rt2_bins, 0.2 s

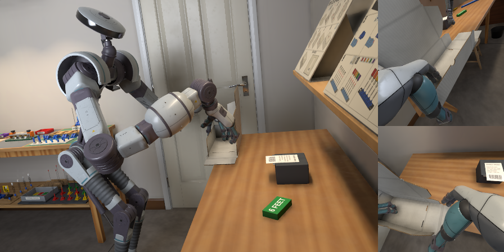R 664 -169 140, -40 55 -73, 87 -2 -49, 119, tips 21 -14 152, 30 130 153, 6 131 154. L 602 159 27, -9 -3 -100, -82 57 6, 99, tips 21 2 153, 30 -118 155, 5 -118 154. Base. Camera 871 -1488 495, -24 94 -23, 97 22 -13

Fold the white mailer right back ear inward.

0 136 130 130 138 144 106 0 128 128 128 128 128 128 128 128 128 128 128 128 128 128 128 22 128 128 128 128 128 128 128 128 128 128 128 128
